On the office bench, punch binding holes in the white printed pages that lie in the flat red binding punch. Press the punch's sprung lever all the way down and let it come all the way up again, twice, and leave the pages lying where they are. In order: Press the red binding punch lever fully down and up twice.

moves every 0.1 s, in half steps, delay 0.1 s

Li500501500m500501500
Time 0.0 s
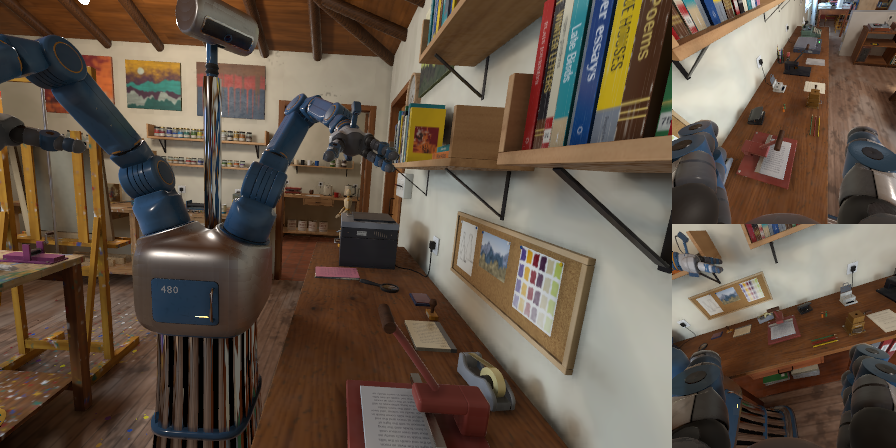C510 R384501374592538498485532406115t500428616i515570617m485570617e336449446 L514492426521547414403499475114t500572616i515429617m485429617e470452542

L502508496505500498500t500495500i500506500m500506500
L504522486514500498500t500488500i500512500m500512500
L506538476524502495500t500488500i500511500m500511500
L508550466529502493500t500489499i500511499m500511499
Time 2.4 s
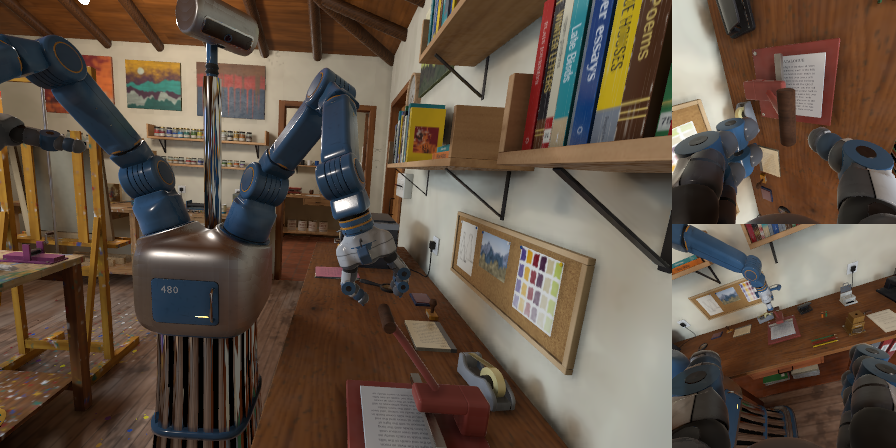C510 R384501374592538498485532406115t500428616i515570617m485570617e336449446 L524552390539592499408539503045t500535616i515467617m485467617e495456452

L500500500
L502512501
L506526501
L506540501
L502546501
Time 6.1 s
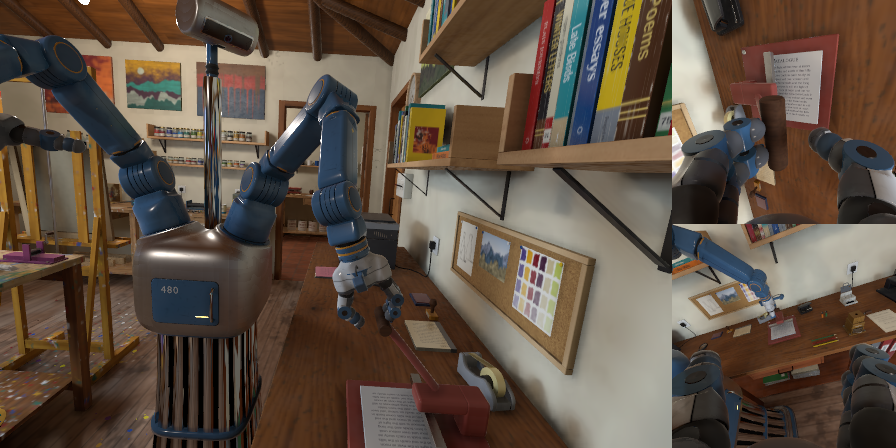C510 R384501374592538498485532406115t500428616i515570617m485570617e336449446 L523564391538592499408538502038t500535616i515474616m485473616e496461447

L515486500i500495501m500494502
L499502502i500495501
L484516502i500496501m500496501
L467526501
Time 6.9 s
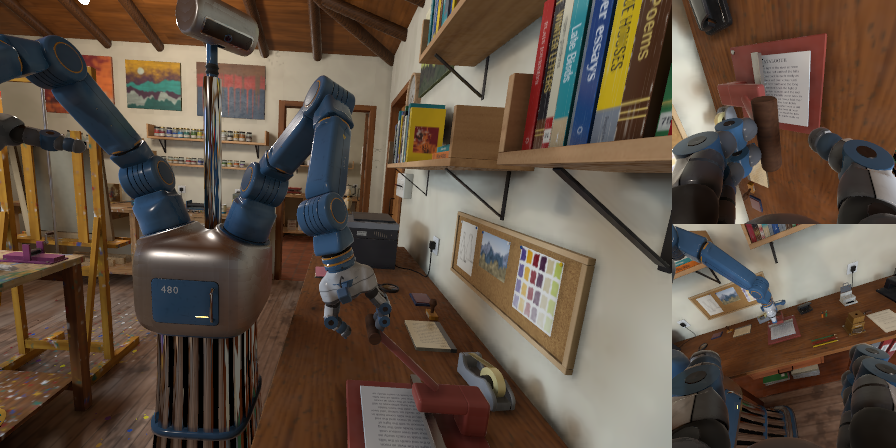C510 R384501374592538498485532406115t500428616i515570617m485570617e336449446 L515571391539592499408539502046t500535616i515466617m485466618e495462443

L451574502e497542457
L460574502m500502499
L471570502m500503499
L482558501i500503500m500504499
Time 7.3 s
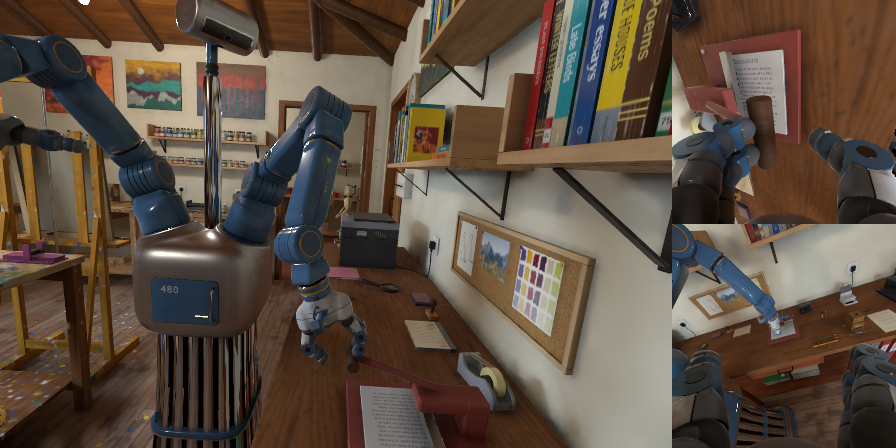C510 R384501374592538498485532406115t500428616i515570617m485570617e336449446 L506586391538592499408538502048t500535616i515464617m485464618e493470434

L491548500i500504500m500505499
L495538502i501505500
L495534502i501506500m501507500
Li501508500m501509500
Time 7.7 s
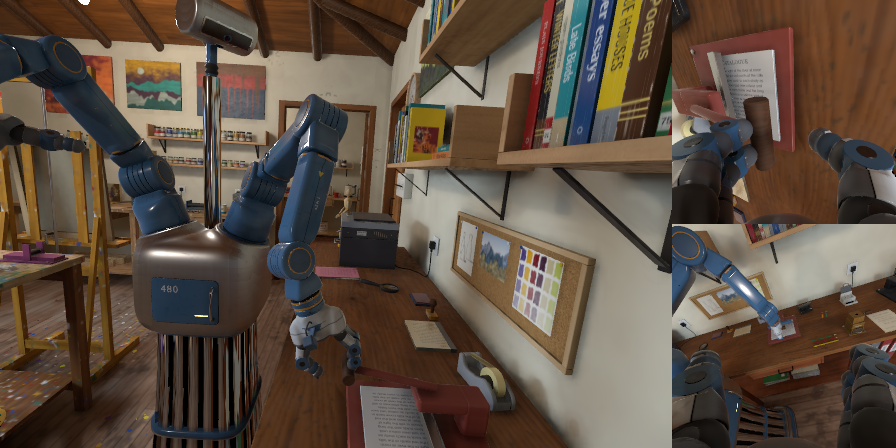C510 R384501375593538498485532406115t500428616i515570617m485570617e336449446 L504592391541591499409541502050t500535616i515462617m484461617e491475429

L499530502i501510500m501511500
Li501511500
Li502512499m501513499
L498528504t500505500i502507500m501508500
L497516503t500511500i502501500m501502500
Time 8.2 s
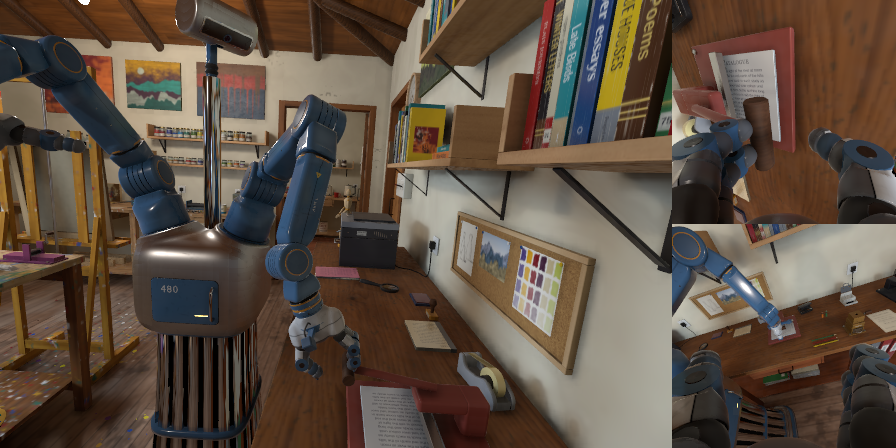C510 R384501375593538498485532406115t500428616i515570617m485570617e336449446 L504592391542591499409542502050t500535616i514462618m484462617e491476429

L497502503t500516500i502493501m501494501
L502482501t500518500i502485501m501487501
L511460500t500519500i501478500m501479500
L523444502t500519499i501474497m501474498
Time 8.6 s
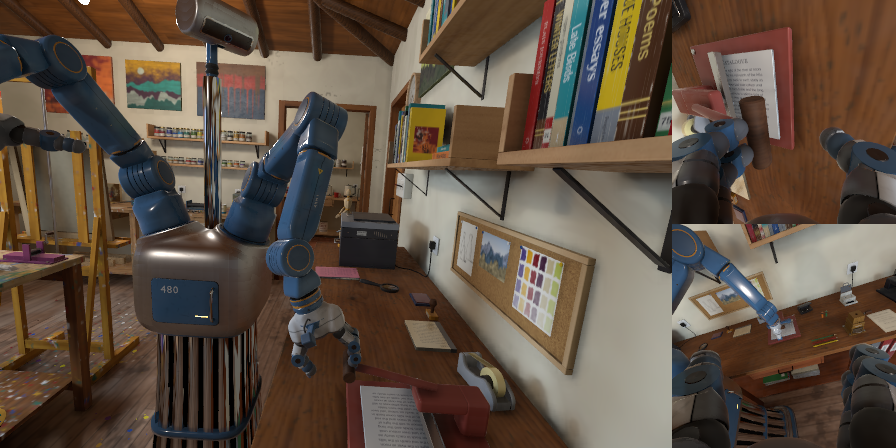C510 R384501374592538498485532407115t500428616i515570617m485570617e336449446 L503589391540592499408540502070t500548616i516455618m485456618e491473431

L531438503t500518499i500475495m501475496
L537438501t500513499i500482495m500483496
L542442499i500488495m500489495e516472542
L542450499500500500500m499496498e515480535
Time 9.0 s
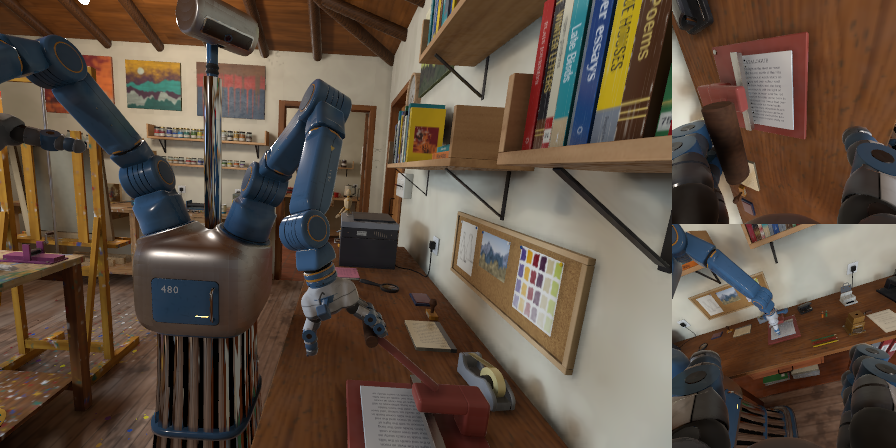C510 R384501374592538498485532406115t500428616i515570617m485570617e336449446 L510576391538592499408538502114t500569616i516424614m486424614e493465439

L541456501i499502502m499500500
L539462500i499508505m499504503
L534462498i499509505m500508504
L520450500i499508504m500508504
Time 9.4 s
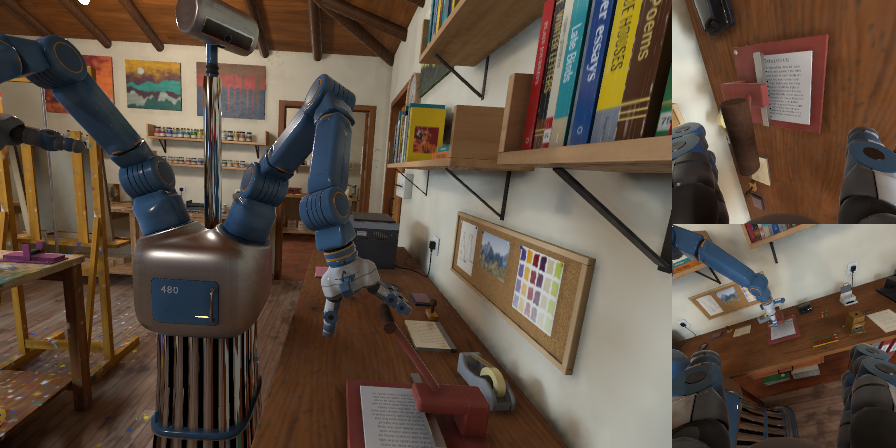C510 R384501374592538498485532406115t500428616i515570617m485570617e336449446 L518566391538592499408538503114t500572616i516422613m485421613e495461445

L502434501m500506503
L479424502i500502501
L462420503499500502500
L446426503501500503500
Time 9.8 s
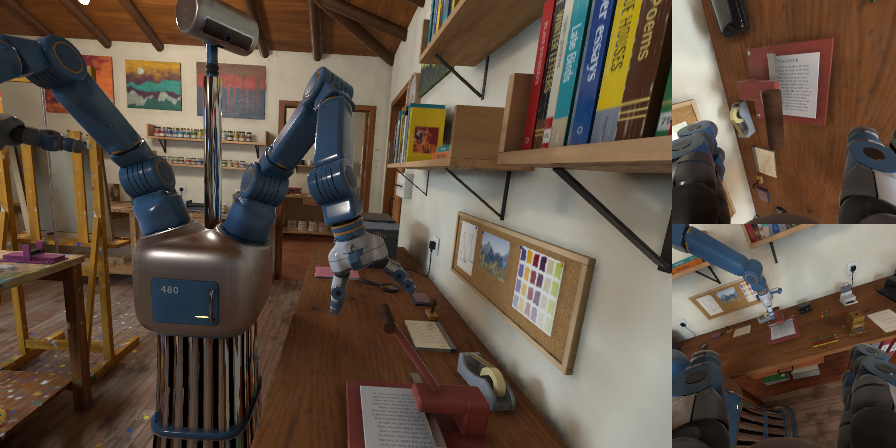C510 R384501374592538498485532406115t500428616i515570617m485570617e336449446 L519553391538592499408538503114t500572616i515429617m485428617e493454452

L438438501501500503500
L438454501501498503500
L443468501500498504500
L457482503
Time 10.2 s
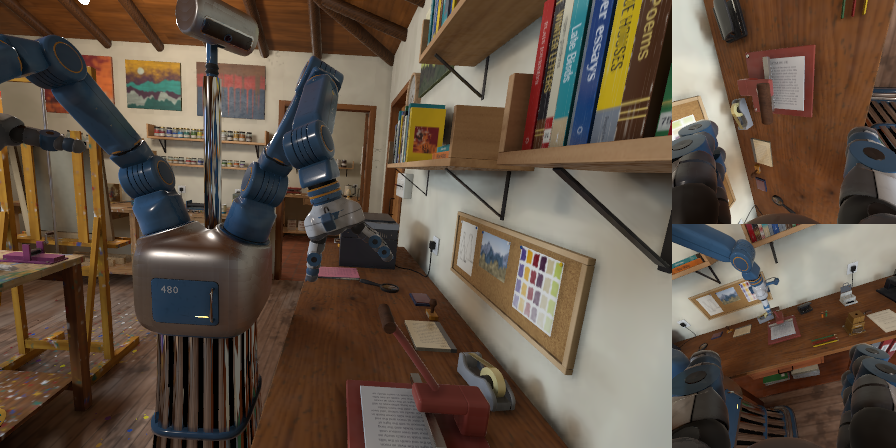C510 R384501374592538498485532406115t500428616i515570617m485570617e336449446 L506539391536593499407537502114t500572616i515429617m485429617e487447457

L472492503
L487498501
hold
hold
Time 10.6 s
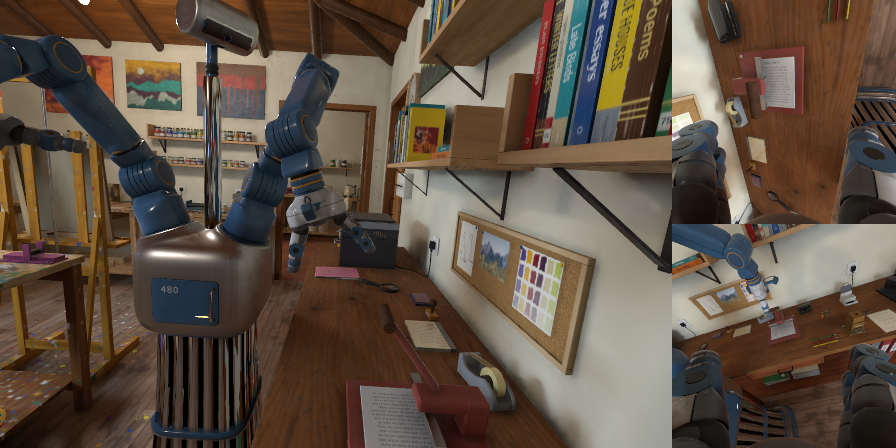C510 R384501374592538498485532406115t500428616i515570617m485570617e336449446 L500537391535594499406535502114t500572616i515429617m485429617e485446458

hold
hold
hold
hold
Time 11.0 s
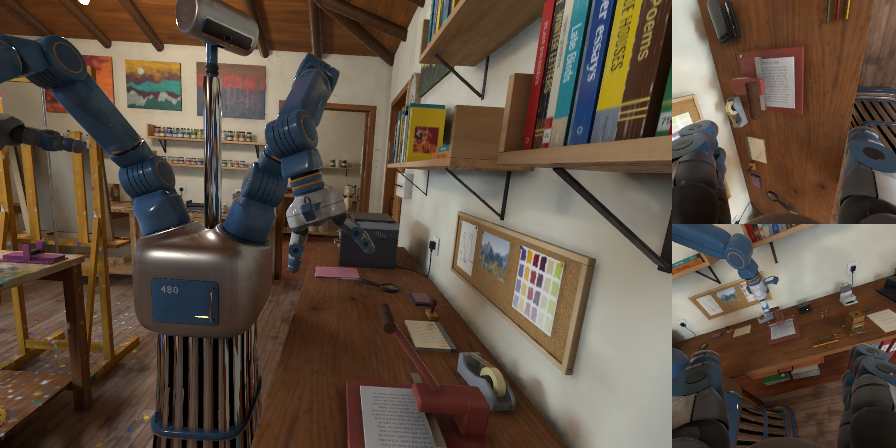C510 R384501374592538498485532406115t500428616i515570617m485570617e336449446 L500537391535594499406535502114t500572616i515429617m485429617e485446458

hold
hold
hold
hold
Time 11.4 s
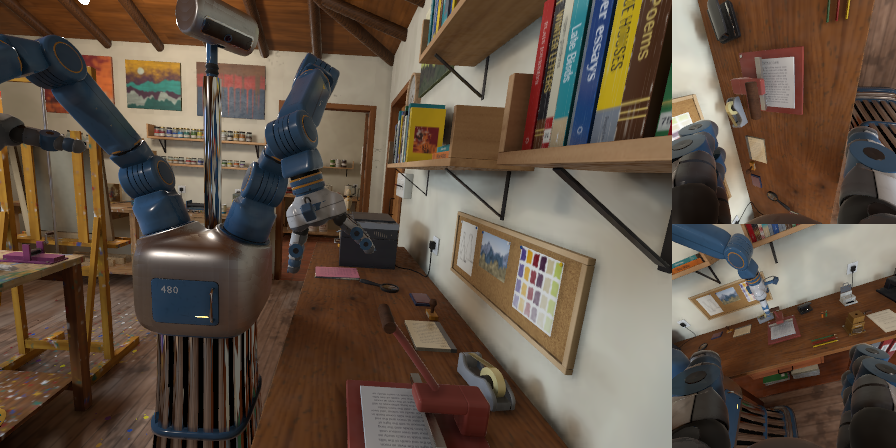C510 R384501374592538498485532406115t500428616i515570617m485570617e336449446 L500537391535594499406535502114t500572616i515429617m485429617e486446458

done
